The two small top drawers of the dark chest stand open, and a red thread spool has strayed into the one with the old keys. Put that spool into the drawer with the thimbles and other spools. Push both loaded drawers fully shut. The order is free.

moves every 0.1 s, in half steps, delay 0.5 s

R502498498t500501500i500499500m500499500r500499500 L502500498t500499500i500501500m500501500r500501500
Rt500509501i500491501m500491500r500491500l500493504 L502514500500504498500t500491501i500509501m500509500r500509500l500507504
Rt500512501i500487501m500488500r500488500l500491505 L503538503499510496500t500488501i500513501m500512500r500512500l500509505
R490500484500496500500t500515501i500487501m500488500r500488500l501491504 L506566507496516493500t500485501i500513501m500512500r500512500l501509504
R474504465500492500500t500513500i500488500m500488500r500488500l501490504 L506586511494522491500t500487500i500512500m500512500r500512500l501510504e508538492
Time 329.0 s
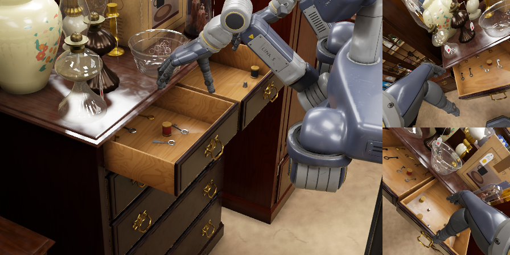C533 R550712683500600500404500529096t515488623i521606624m504606625r487607622l472604602e622719661 L501688586500600500596500471096t515512623i521394624m504394625r487393622l472396602e581689574

R455508444500486500500t500512500i500489500m500488500r500488500l500492502 L505594511495524489500t500488500i500511500m500512500r500512500l500508502e510538492
R441510429500480500500t500506500i500491500m500489500r500489500l500491501 L505598511495524489500t500494500i500509500m500511500r500511500l500509501e506542490
R434510422500478500500t500505500i500496500m500495500r500495500 L505600511495524489500t500495500m500505500r500505500e506542490
R432510421500478502500t500501500i500499500m500500499r500497500l500496500 L507598513495526489500t500499500i500501500m500499500r500503500l500504500e502540489
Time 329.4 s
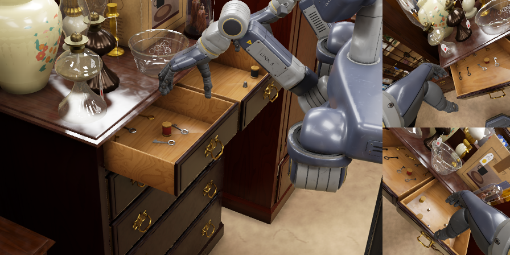C533 R550712683500600500404500529082t515498624i521594625m504596625r487596622l472597606e622719662 L501694586502600499594498466082t515502624i521406625m504404625r488404622l472403606e581691573

R432510421500478502500t500511499i500495499m500498499 L506596509496518493500t500489499i500505499m500502499e503546485
R433510418500478500500t500502500i500499500m500498500 L505596503t500498500i500501500m500502500e512550479
R433510418500478500500t500509499i500495499m500496500 L504582499500502500500t500492500i500505500m500504500
R433510418500478502500t500496500i500502500m500499500 L502562498t500504500i500498500m500501500
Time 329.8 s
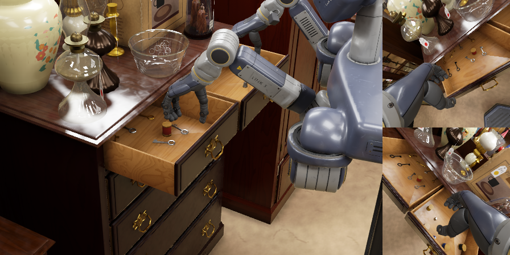C533 R539715671500600500401501517055t515511624i521581626m504582625r488582622l473585609e617720663 L502716589510599493586488450055t515489624i521419626m504418625r488418622l473415609e583700572

R432518423500476502500 L510538492
R433528427500476502500m500501501e442502496 L527516484
R440546439498480502500 L540502477
R450568458498488500500 L547496473
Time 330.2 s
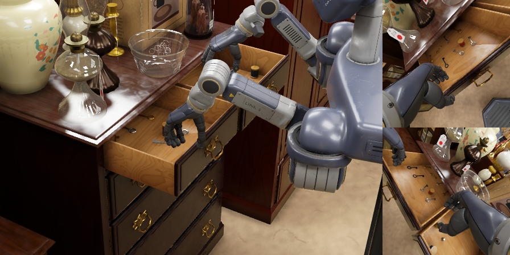C533 R524717653501600500400501500047t515517624i521578625m504580625r488580622l472582609e605720666 L503737591514598489579482442047t515483624i521422625m504420625r488420622l472418609e584710568

R462584478 L551498470e542508477
R474588493500498502500 L554500468i500507500e543506474
R486572503 L551500470i500508500m500505500
R493552504 L540500477i500509500m500506500r500502500
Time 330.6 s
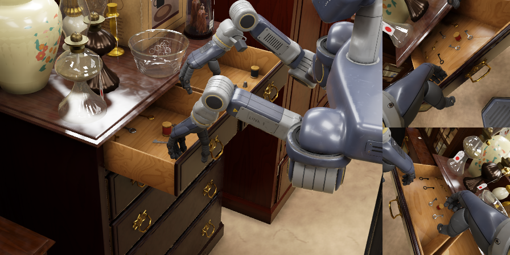C533 R508723637500600500402500482050t515514624i521579625m504580625r488580622l472582609e590720667 L507744589514598490579483441050t515486624i521421625m504421625r488420622l472418609e588716564

R497530503 L525500484i500509500m500506500
Li500510499m500506499r500501500
R502500498
Li501509499m500505499
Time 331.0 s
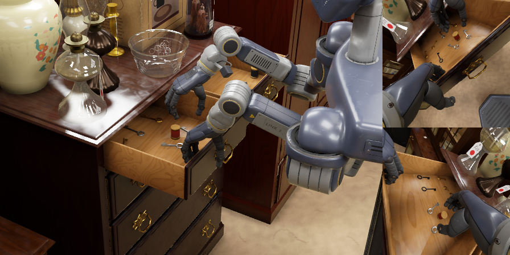C533 R500741634500600499402500478051t515514624i521580625m504580626r488580622l472582609e588728661 L516744584513599490579484441055t515486624i521415625m504417625r488419622l472418609e597719559

Li501509500
hold
Li500509500m500504500
R503494495 Li500509499
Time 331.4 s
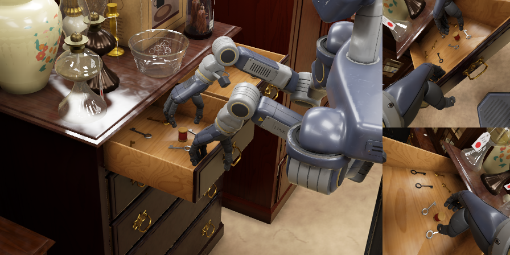C533 R499747635500600500402500478051t515514624i521580625m504580626r488580622l472582609e590733658 L520744582513599490579483441052t515486624i521418625m504420625r488420622l472418609e601720555

R505494495
Li499509499
hold
hold
R498514498t500505500i500495500m500494499r500495500l500495500 Li500509499
